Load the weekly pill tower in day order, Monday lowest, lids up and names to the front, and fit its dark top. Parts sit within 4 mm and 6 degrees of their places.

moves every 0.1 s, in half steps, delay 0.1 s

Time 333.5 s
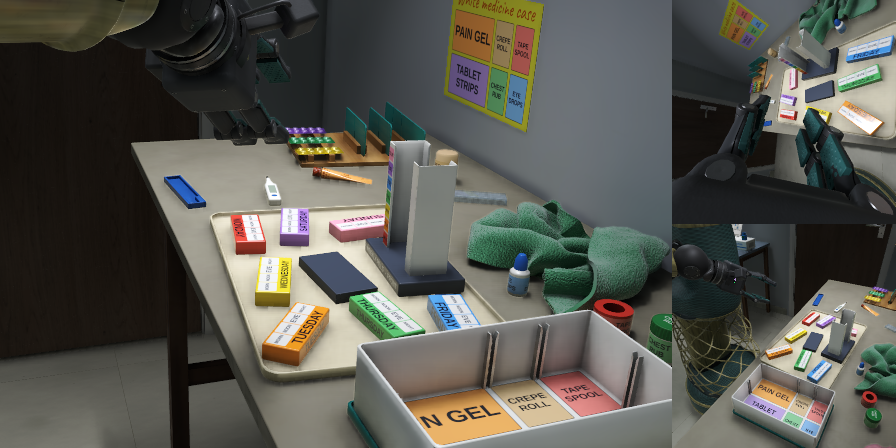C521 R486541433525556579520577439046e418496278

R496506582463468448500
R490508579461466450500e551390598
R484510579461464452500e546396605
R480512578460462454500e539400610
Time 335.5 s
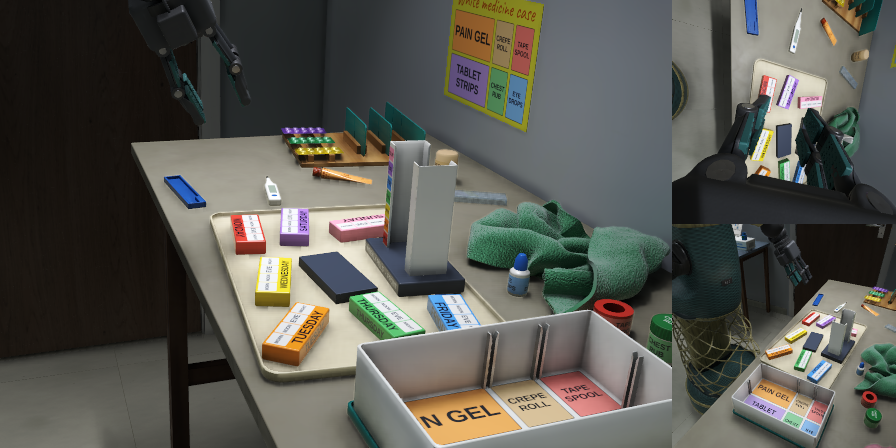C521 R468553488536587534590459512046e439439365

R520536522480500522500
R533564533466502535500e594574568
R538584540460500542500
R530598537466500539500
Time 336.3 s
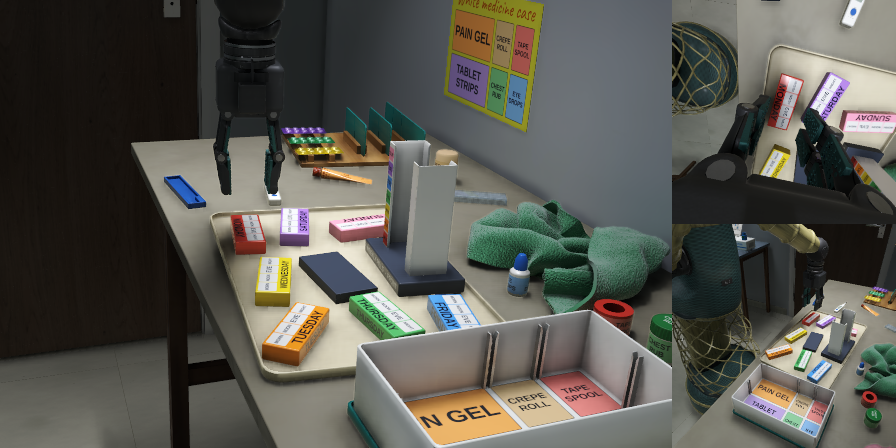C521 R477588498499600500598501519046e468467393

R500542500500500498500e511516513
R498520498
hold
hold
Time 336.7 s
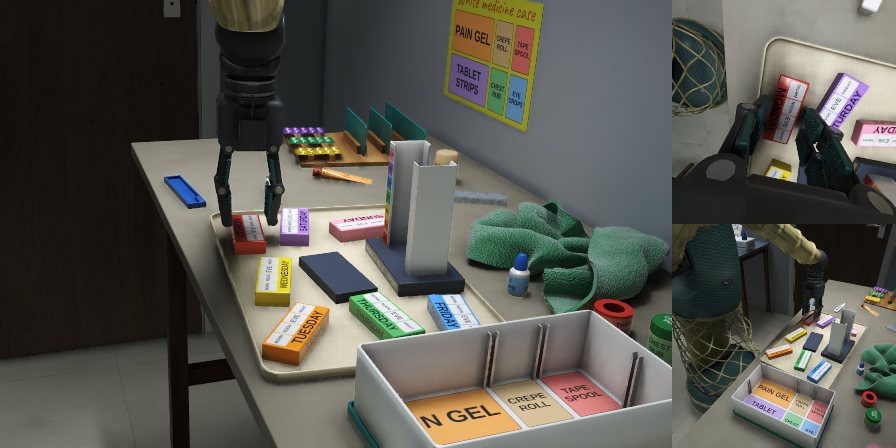C521 R477592497500600500598500519046e470470395

hold
R500508500
R500516500
R500520502
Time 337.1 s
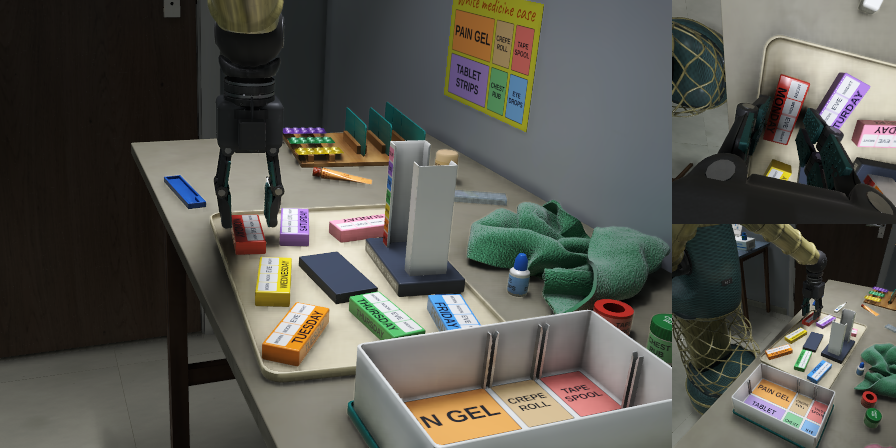C521 R477594497500600500598500519046e470470396

R500516502
R500512500
R500510500
hold
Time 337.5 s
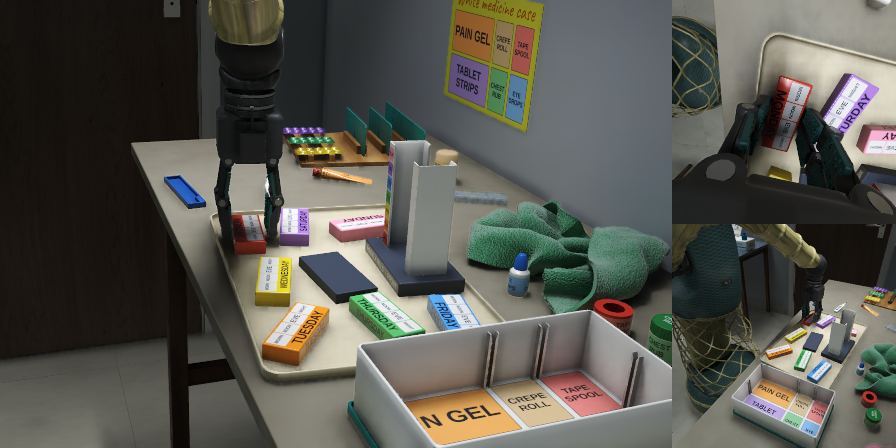C521 R477597498500600500598500519046e471471397

hold
R500498500500500500491
hold
R500500500
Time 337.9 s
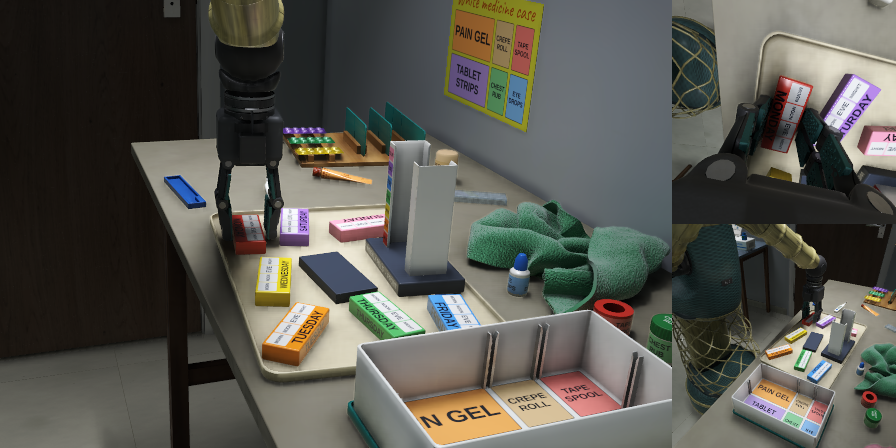C521 R477597498500600500598500519039e471471397

R498500500500500500497
hold
R500500500
R500498500
R500488500
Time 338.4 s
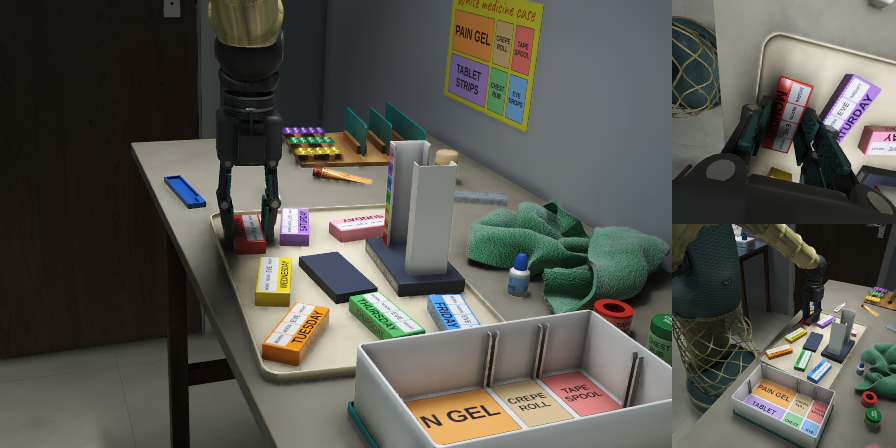C521 R477597498500600500598500519039e471471397

R502474498
R517456494e497490474
R536442485500498500500e496492459
R552430479e495490453
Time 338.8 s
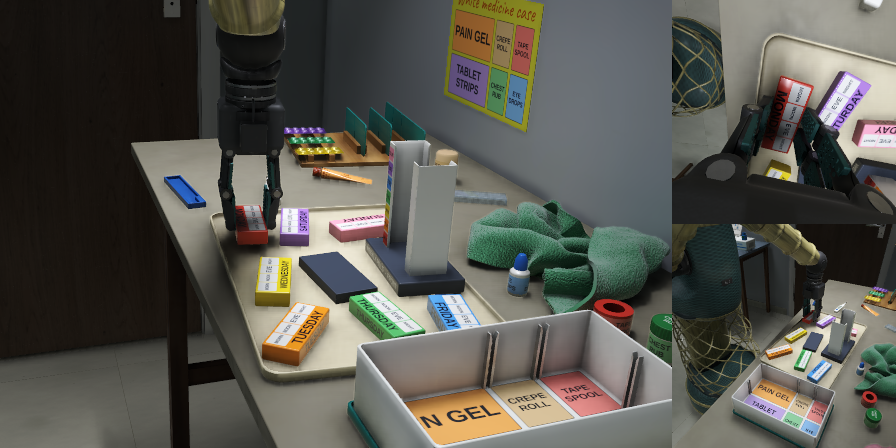C521 R479590497500600500598500519038e470469392

R561424474500498500500e495490451
R567422473500496500500e495490453
R573424471e494494457
R579426470500496500500e496498463
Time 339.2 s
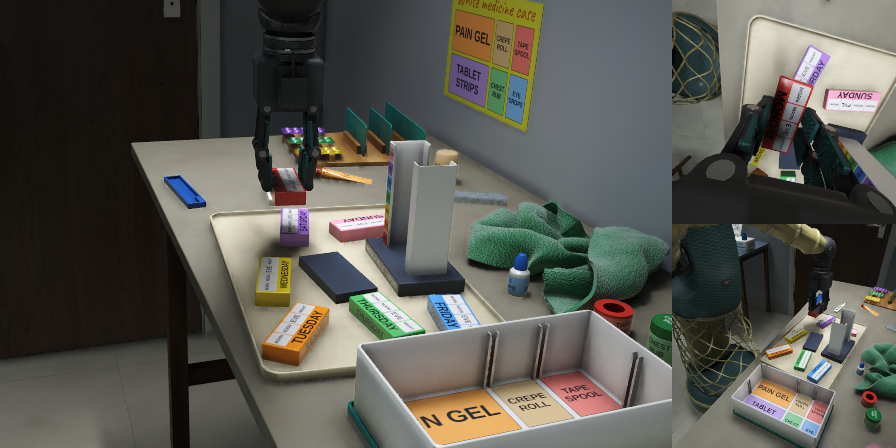C521 R495571490500600500598500521038e468467381

R581430470e497500470
R583436470498498500500e500504476
R583446472498498500500e504508484
R581464474500498500500e507512489
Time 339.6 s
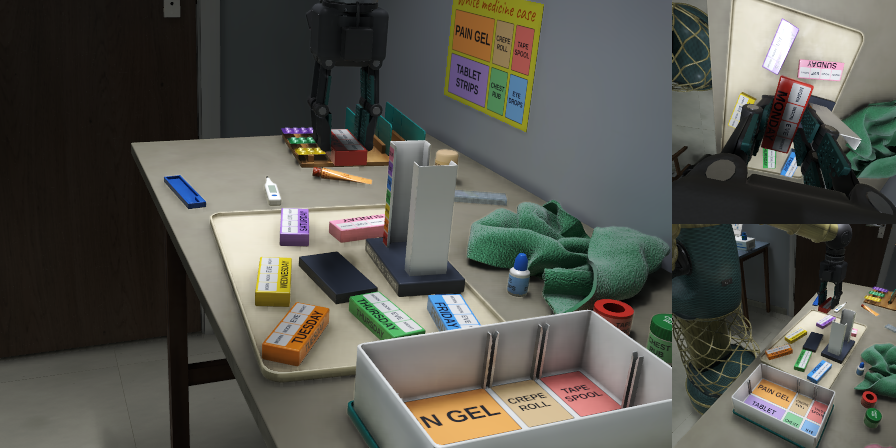C521 R511559485500600500597500523038e469468375

R579480476500498498500e511516495
R570494481e514520501
R556502486
R531504493
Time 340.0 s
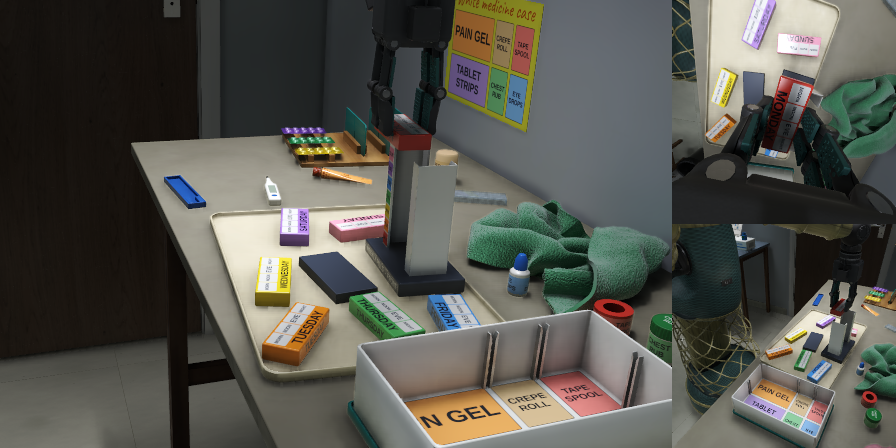C521 R527555480500600500597500524038e471472375

hold
hold
hold
hold
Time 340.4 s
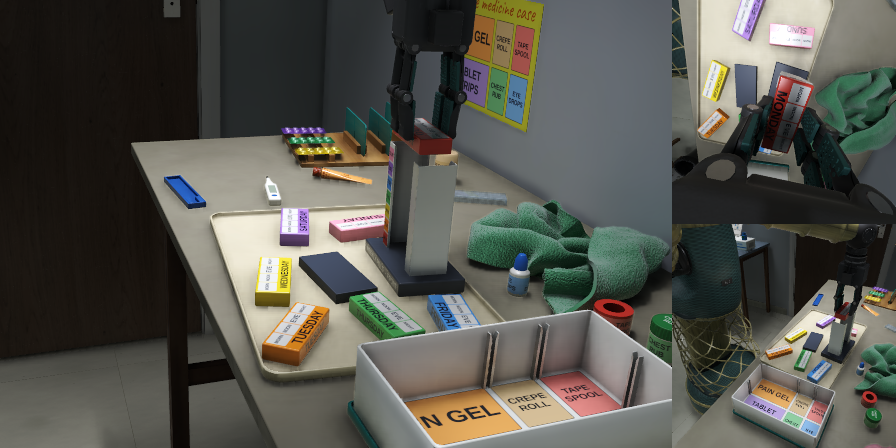C521 R530555479500600500597500524038e472473375

hold
R502502498
R505506494
R505510494
R502512498
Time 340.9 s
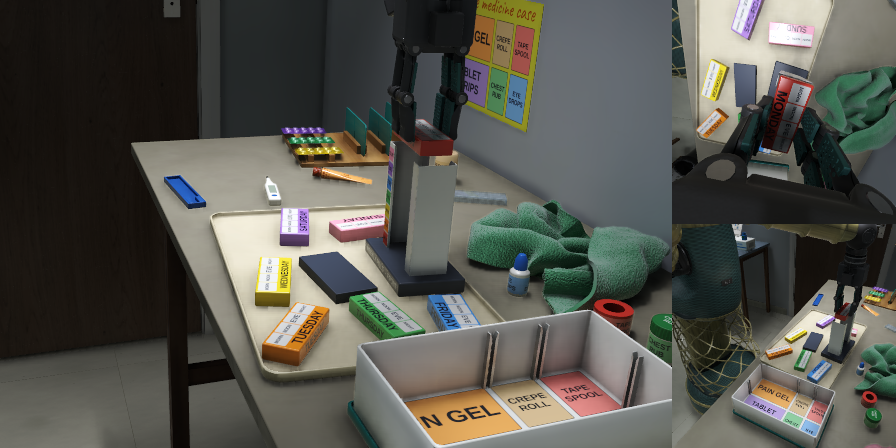C521 R530556478500600500597500524038e472473375

R500514502
R498518502
R498524500
R500532500
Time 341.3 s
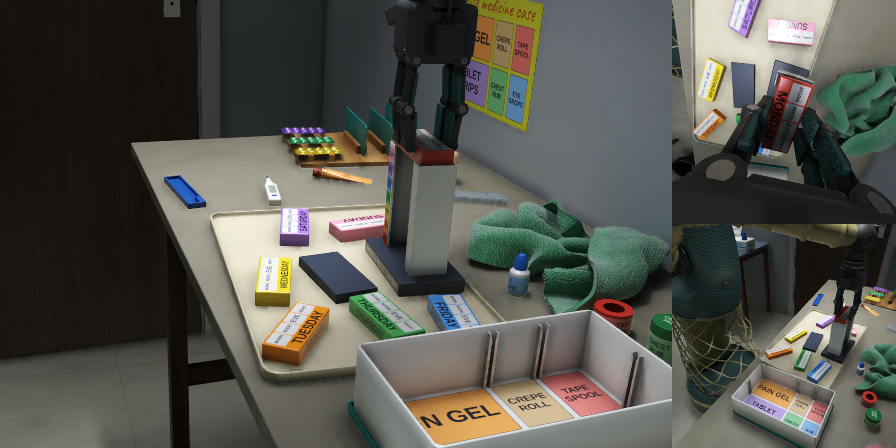C521 R530560478500600500597500524038e473474375

R500548500e514524501
R500566500
R500578500
R500578500
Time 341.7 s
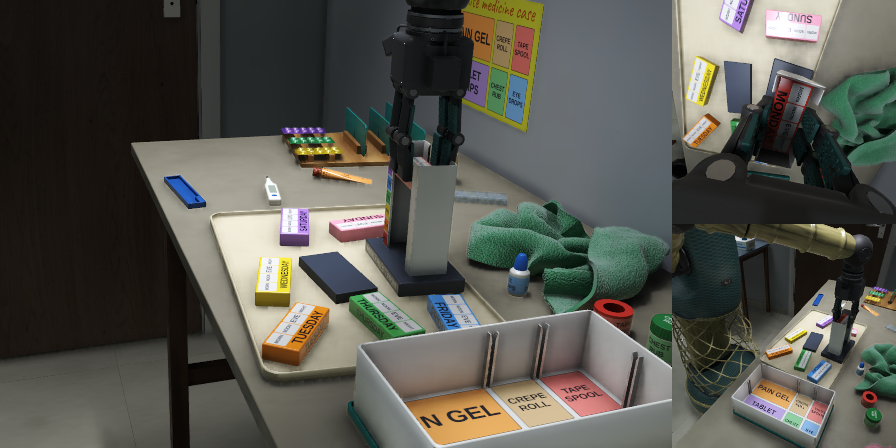C521 R530572478500600500597500524038e476480376

R500578500e520536506
R500570500e520538504
R500556500
R500536500
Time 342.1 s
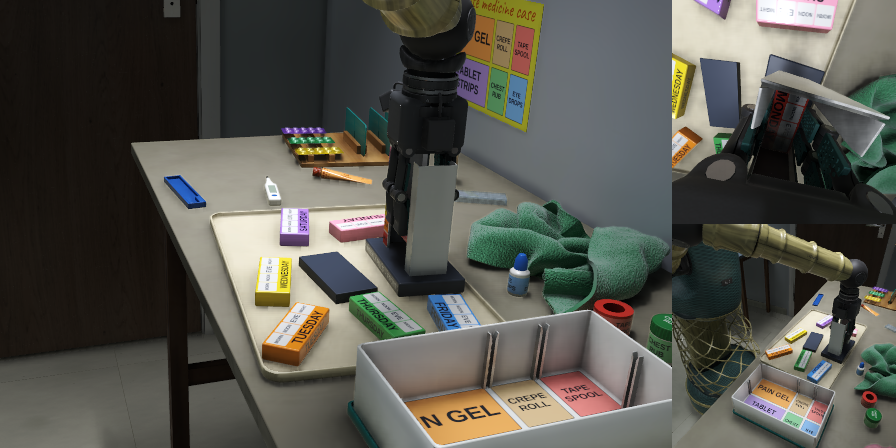C521 R530589478500600500597500525038e479487378

R498520500
R500510500500500500512
R500504500
hold
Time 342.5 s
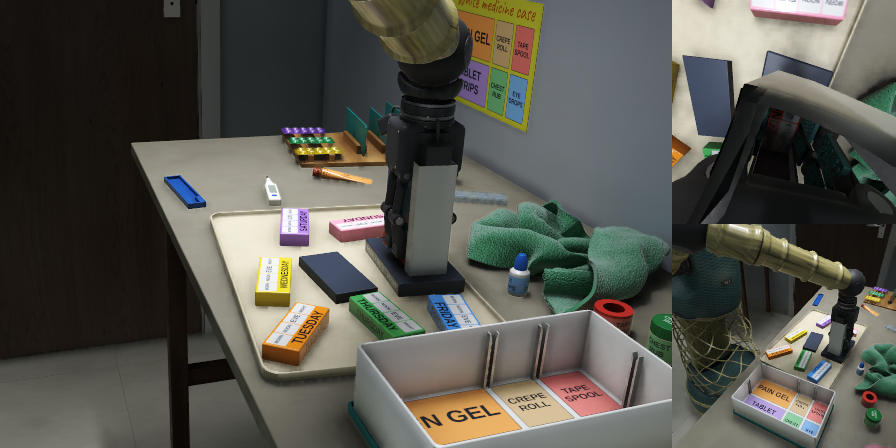C521 R530592478500600500597500525050e480488378

hold
hold
hold
R500484502
